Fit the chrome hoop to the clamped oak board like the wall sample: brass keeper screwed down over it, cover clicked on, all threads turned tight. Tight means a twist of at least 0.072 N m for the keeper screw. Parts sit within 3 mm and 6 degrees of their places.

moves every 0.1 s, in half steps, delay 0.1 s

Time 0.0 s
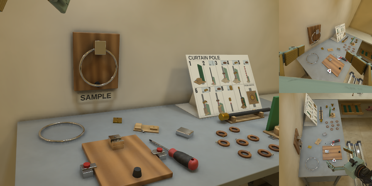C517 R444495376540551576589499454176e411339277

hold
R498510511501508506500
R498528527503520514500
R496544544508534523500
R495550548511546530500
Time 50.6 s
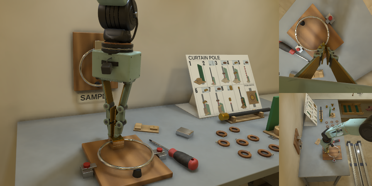C517 R486579412500600500412500547007e460406339

R500502500500580500500
R500502500500580500500
R500502500500580502500
R500502500500582502500
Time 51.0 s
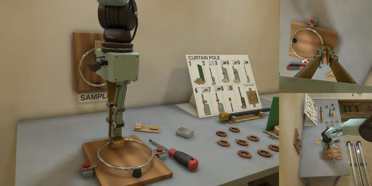C517 R486579412500600500454500589008e460406339

R500502502500582500500
R500502500500580498500
R500502500500580500500
R500502500502582500500
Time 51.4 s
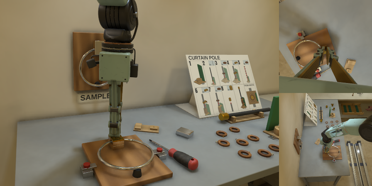C517 R486579412500600500512500599007e460406339

R500502500500582500500
R498502500498578500500
R500502500500552500500
R500502500502522500500
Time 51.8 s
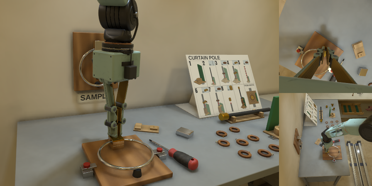C517 R486579412500600499565501576007e460406339

hold
hold
R500498500498498500540
R500494500500498500540
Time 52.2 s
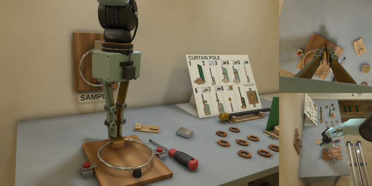C517 R486579412500600500568500573007e460406338

R500494500500500500540
R500496500500500500540
R500502502500500500540
R500498500
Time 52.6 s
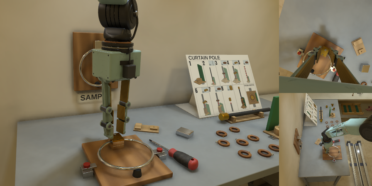C517 R486579412500600500568500573045e460406338

R500478500
R507462502500500502500
R532452515503502505500
R563458530504504509500
